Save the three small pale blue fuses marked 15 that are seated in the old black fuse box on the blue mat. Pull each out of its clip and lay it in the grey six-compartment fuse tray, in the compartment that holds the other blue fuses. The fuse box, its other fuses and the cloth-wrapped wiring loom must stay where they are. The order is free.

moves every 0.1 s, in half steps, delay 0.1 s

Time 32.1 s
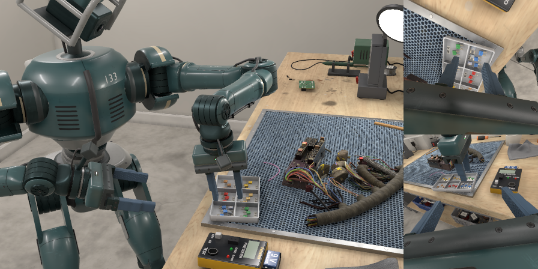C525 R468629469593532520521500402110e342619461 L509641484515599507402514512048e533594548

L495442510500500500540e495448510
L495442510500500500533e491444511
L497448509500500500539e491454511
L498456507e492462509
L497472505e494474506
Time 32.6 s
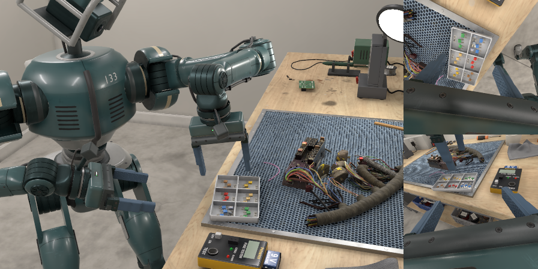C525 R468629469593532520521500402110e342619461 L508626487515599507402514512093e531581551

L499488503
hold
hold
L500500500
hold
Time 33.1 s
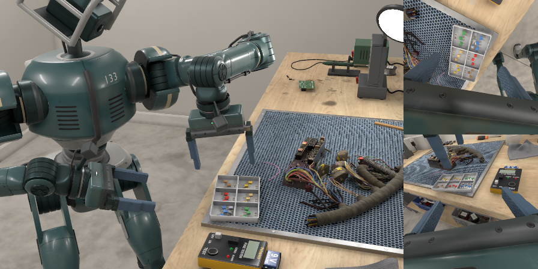C525 R468629470593532520521500402110e342619461 L507623487515599507402514512110e530578552

hold
hold
hold
hold
hold
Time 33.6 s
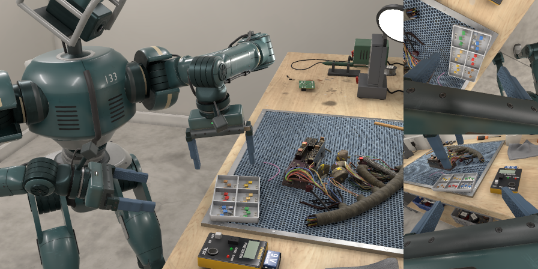C525 R468629469593532520521500402110e342619461 L507623487515599507402514512110e530578551

done
